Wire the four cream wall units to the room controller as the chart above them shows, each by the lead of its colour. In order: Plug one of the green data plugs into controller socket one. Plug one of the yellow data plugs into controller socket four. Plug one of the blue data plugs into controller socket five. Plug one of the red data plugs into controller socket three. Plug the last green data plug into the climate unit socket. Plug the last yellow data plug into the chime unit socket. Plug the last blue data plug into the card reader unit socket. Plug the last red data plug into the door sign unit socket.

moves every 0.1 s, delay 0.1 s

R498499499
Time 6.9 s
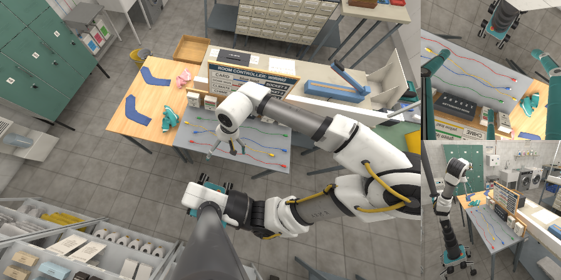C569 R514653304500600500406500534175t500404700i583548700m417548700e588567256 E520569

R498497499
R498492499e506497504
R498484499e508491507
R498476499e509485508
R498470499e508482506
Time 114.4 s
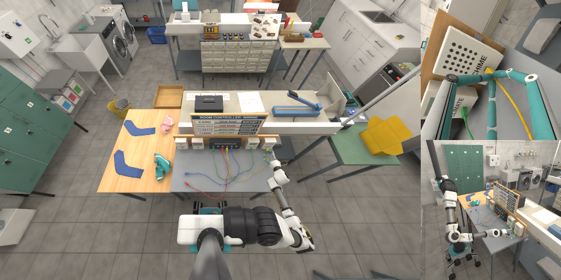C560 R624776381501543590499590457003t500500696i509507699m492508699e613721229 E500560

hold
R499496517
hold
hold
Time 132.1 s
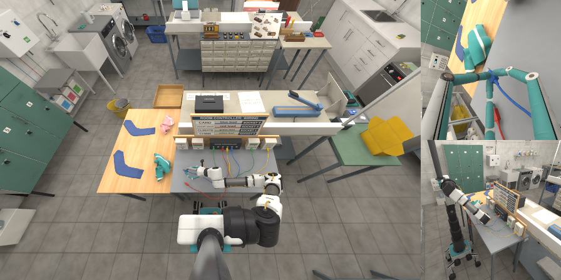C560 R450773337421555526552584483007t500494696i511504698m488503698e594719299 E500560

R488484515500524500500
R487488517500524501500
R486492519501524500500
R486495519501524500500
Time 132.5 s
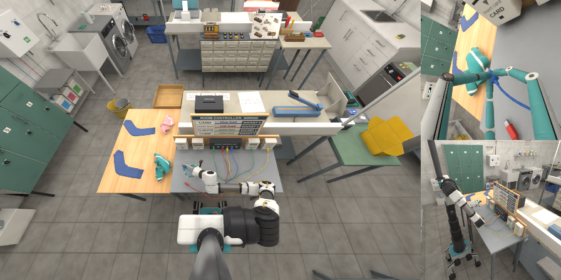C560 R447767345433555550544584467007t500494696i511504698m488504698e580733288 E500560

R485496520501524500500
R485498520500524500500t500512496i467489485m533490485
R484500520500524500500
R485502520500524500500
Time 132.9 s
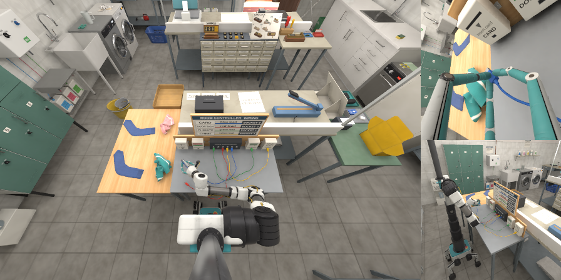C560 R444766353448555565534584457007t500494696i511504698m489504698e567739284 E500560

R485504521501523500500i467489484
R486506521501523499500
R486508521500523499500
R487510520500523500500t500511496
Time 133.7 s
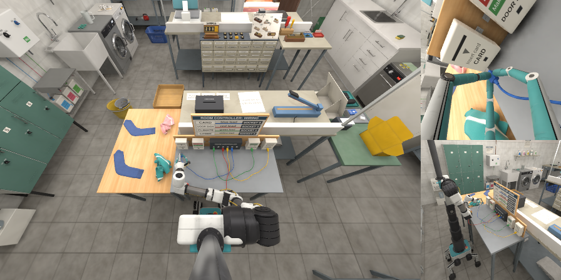C560 R438772370491555583505584446007t500494696i511504698m489504698e528741279 E500560

R498508520t500510496
R498506515500502500500i467490485m533490485
R499503508
R499500503i467490484
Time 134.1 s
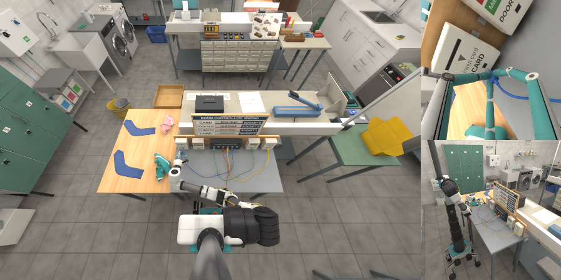C560 R439775377500555584500584445007t500494696i511504698m489504698e521738281 E500560

Ri466490484
hold
hold
R501499500500499500500t500509497
R502499502499498501500m533491485
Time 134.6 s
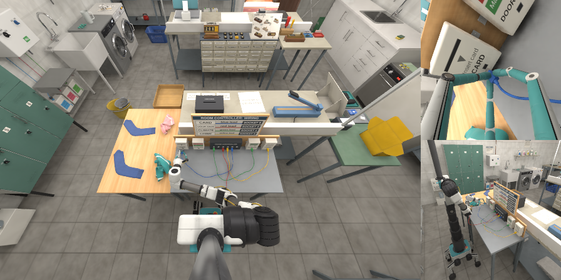C560 R438776378500555584500584445007t500494696i511504698m489504698e521738282 E500560

R502499504499498501500i466491484
R502499506499498501500
R501499506
R501499507
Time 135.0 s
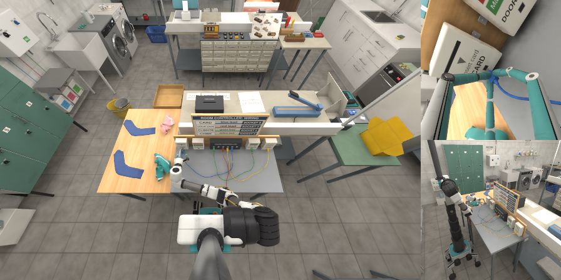C560 R439776380497556583500583444007t500494696i511505698m489504698e523738283 E500560

R500499506
R499499506
R499499506t500508497
R500499506m534491485
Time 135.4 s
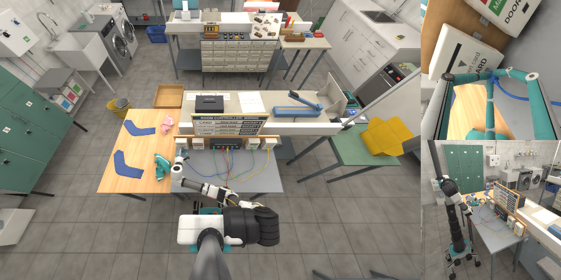C560 R439776382497556583500583444007t500494696i511505698m488504698e522737284 E500560

hold
R500500504
hold
Rt500507498
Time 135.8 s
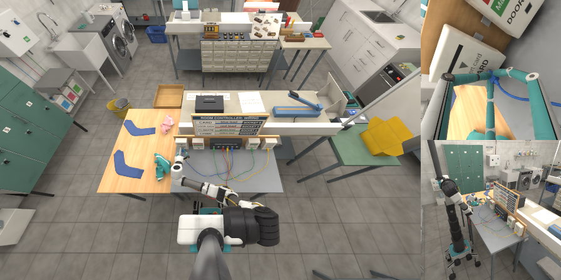C560 R439776384497556583500583444007t500495696i511505698m489505698e522737285 E500560

hold
Rt500505498i474491489m525491489
R500500500t500502499i491497497m509497497
R500500499t500499500i501500500m500501500
R500500498t500499500i501501500m499501500
R500500496501500500500t500498500i501501500m499501500
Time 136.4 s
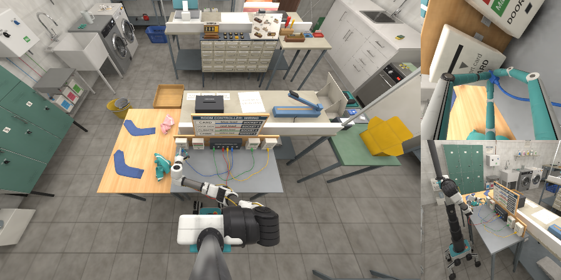C560 R439776384497556583500583444010t500494696i512506699m487506699e522737285 E500560

R499501491505501500500
R499502486509502499500
R499505482512503499500
R498506482513503499500
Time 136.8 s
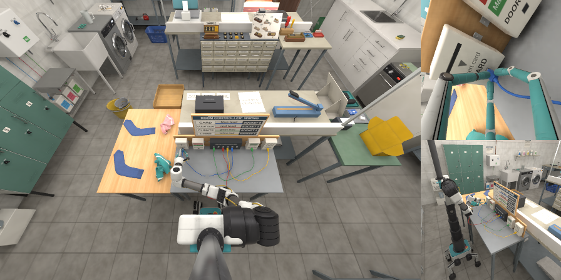C560 R439776381498552586500586448013t500492696i514507699m486507699e522738283 E500560

R498505487t500498500
R499502493505500500500t500497501
R499499498502500500500t500495502i500501500m500501500
Rt500496503i499501501m501500501
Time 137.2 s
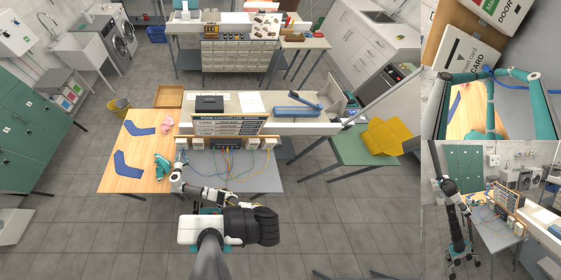C560 R439777377501541591499591459014t500490697i514507699m486507699e522739281 E500560

Rt500500502i497499501m503499501
Rt500503501
Rt500504500i496497500m505498500
Rt500504499i495497498m505497498
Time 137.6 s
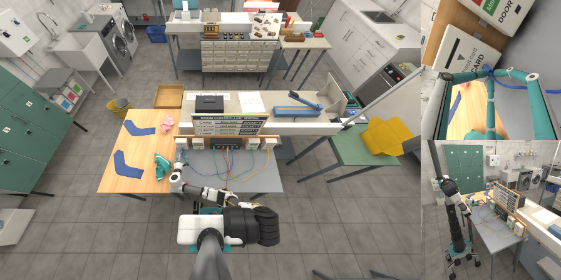C560 R439777377501541591500591459012t500489700i511506700m489506700e522739281 E500560

Rt500511496i486492494m514492494
R500499500t500502499i497498499m503498499
R500499503t500504499i493496498m507497498
R500498507
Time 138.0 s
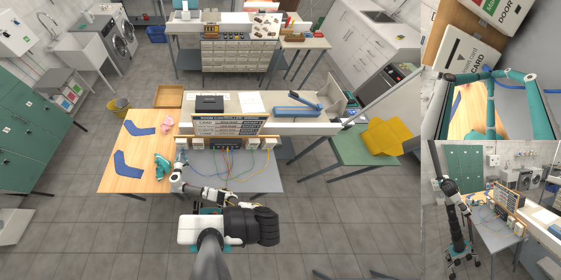C560 R439777377501541591500591459003t500493698i508504698m493504698e522739281 E500560

R500497510i492496497m508496497
R500497513t500505498i490494496m509494496
R500497514t500505498i489493496m510493496
R500497514t500504499i487492495m512492495
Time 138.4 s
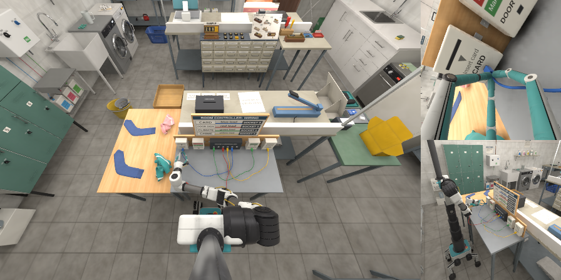C560 R438776380501541591499591459001t500497697i508506699m493505698e521738283 E500560

R501496514t500498501i492495497m507495498
R500497511t500499501
hold
hold
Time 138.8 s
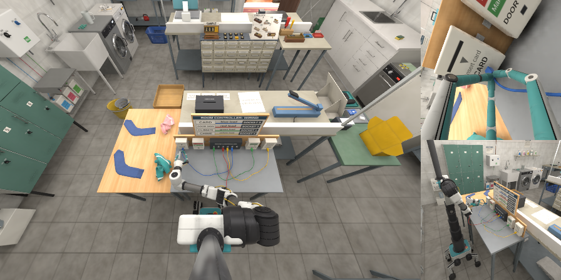C560 R438776382501541591500591459000t500500696i509506699m493506698e521737284 E500560

hold
R501500506
R501502502
R501502499t500493502i496496499m503497499
R501502496t500485503i504502500m495502500
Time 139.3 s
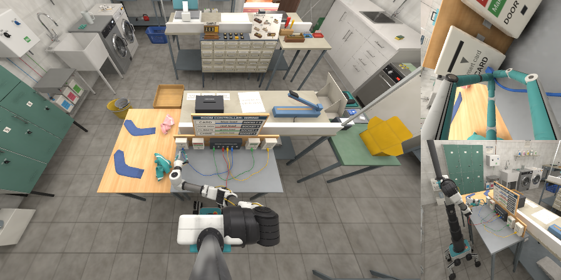C560 R438776381501541591499591459000t500499696i509506699m493505698e521738284 E500560

R501500494t500481503i509506501m489506501
R500497492t500481503i510507501m489507501
R500491489t500493501
R500485486500499500500i502501500m498502500
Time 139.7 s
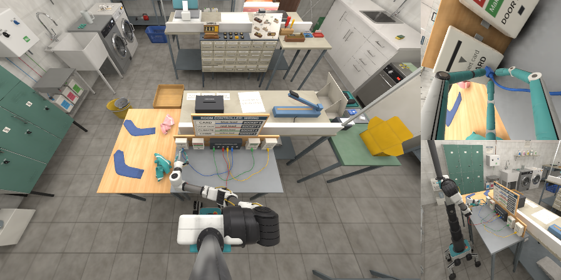C560 R439776378501541591499591459029t500478700i518510699m482510699e522739281 E500560

R502477479499494499500
R505472470498488499500
R510476459498483499500
R515485451498480499500
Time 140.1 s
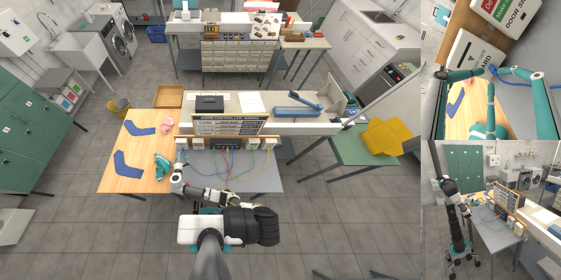C560 R440768370493543590504591458031t500478700i519511699m481511699e533742278 E500560

R519493448498479498500
R520497447497479498500
R521498448497479498500
R520499448497478498500
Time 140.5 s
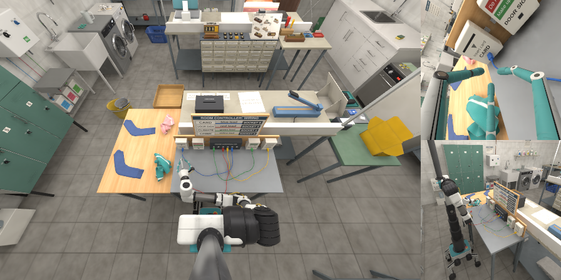C560 R444766352471546584517589457031t500478700i519511699m481511699e555745273 E500560

R520499449498478498500
R520499449497478498500
R520501450497479499500
R520503450497479499500
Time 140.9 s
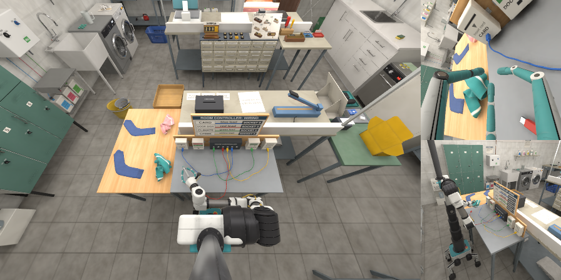C560 R450766333451550571530587460031t500478700i519511699m481511699e576742271 E500560

R519509452497478498500
R517515455497479498500
R511526466497482498500
R505532478498486499500
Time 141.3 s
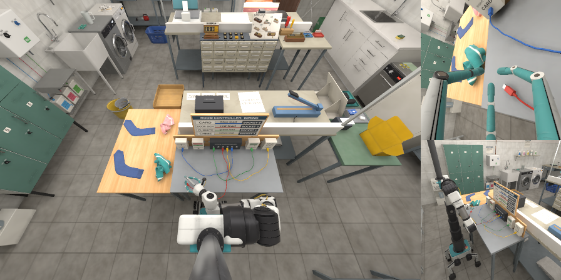C560 R455770315435553555541585466031t500478700i519511699m481511699e592735271 E500560

R499530491
R496522498
R496512500
hold
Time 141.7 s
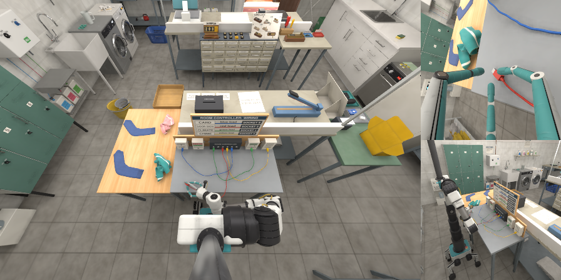C560 R455779311431554548545584469031t500478700i519511699m481511699e594734270 E500560

hold
hold
R497503501500499500500
R494508503
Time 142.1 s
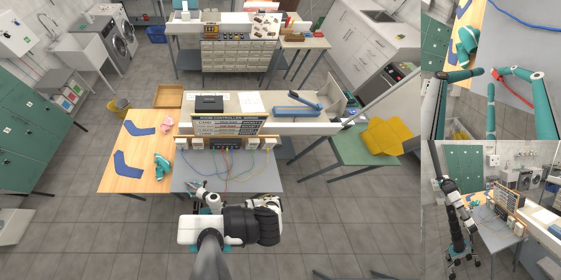C560 R455781311431554548545584469031t500478700i519511699m481511699e593734270 E500560

R492512504
R492514504
R494512503
R496509501
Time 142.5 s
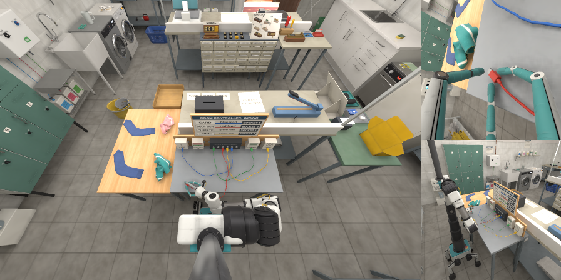C560 R453785313430554547545584470031t500478700i519511699m481511699e591735271 E500560

R498506500
R499503499
Rm500502501
Rt500504500i498501501m501502501
Rt500509500i493498501m506499501
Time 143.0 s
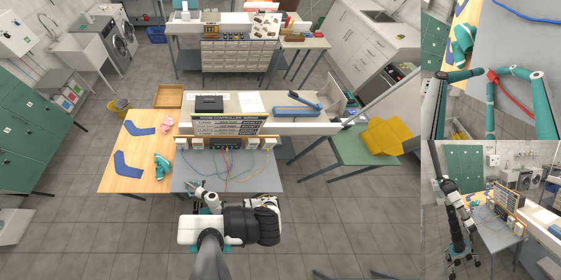C560 R452787313430554547545584470029t500478700i518508699m482508699e590736271 E500560

Rt500512500i489496501m510496501
Rt500504499i496500499m504500499
Rt500510496i487494494m513495495
Rt500516493i477489489m523489489
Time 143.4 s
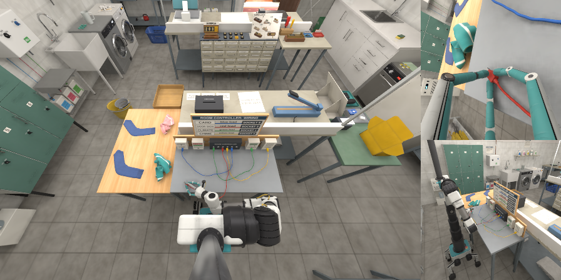C560 R452787313430554547545584470013t500489700i513505700m487505700e590736271 E500560

Rt500521491i470485486m530485486
Rt500518492i470485485m530485485
Rt500516493m531486485
Ri470486485
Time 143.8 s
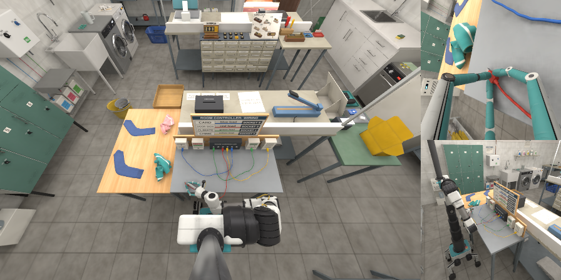C560 R452787313430554547545584470007t500495696i511504698m488504698e590736271 E500560

Rt500515494
Ri469486485
hold
hold
R500494499
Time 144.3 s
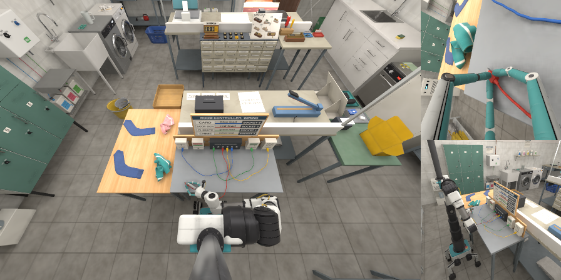C560 R452787313430554547545584470007t500495696i511504698m488504698e590736271 E500560

R502488499
R503476500500503500500i469487485m532487485
R505467504500507500500
R505460510500513500500
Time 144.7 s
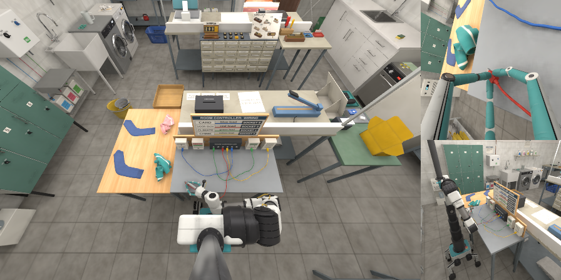C560 R453782313431554548544584469007t500495696i511504698m488504698e591735271 E500560

R506459518500518500500
R507467528500521500500
R509476537500522500500
R511485543500522499500t500514495i468488485m532488485
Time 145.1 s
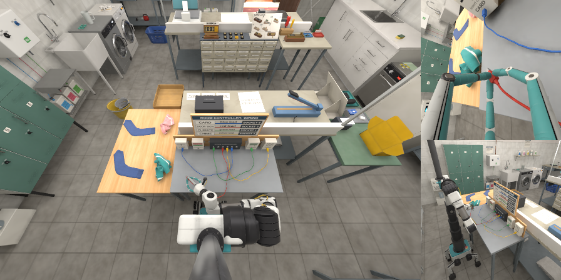C560 R457769322443554561537584460007t500495696i511504698m488504698e587737270 E500560

R512491545500522499500
R512495546500521499500
R512498546500522500500
R511499547501522500500
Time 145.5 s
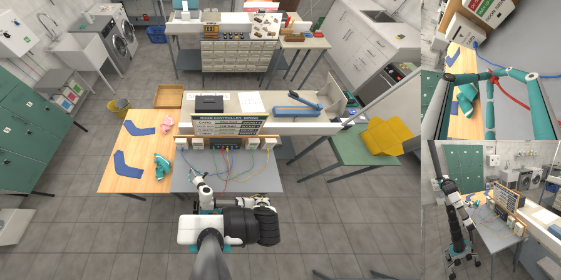C560 R463766342463555575524584450007t500495696i511504698m488505698e576742271 E500560

R511501547501522500500
R510503547500521500500
R510506547500521499500i467488484m533488484
R508512545500521499500
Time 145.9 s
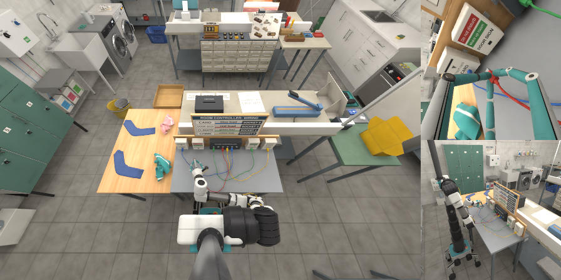C560 R468767357481555582511584446007t500495696i511504698m488505698e567743273 E500560

R506517543500520499500
R503518538500514500500
R502515534
R501511525
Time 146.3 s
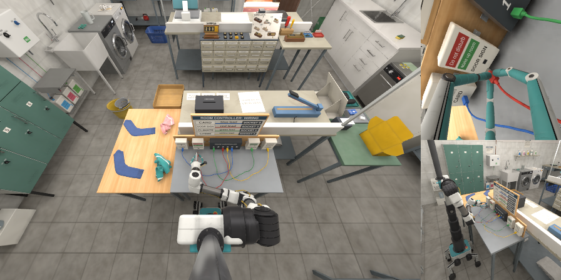C560 R472773373500555584500584445007t500495696i511504698m488505698e555744277 E500560

R501507516t500513495i466489484m534489484
R500502508
hold
Rt500512495i467490485m533489485
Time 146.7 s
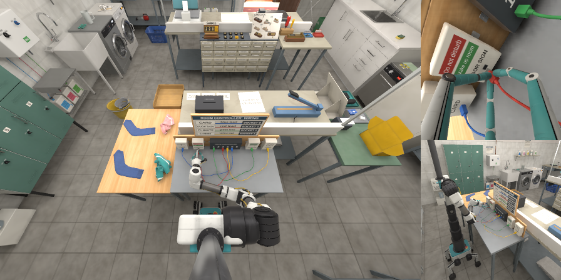C560 R473776378500555584500584445007t500495696i511505698m488505698e554743280 E500560

hold
hold
R499500500i467489484
R499500501499499501500
R500499503498498501500t500511496m534489484
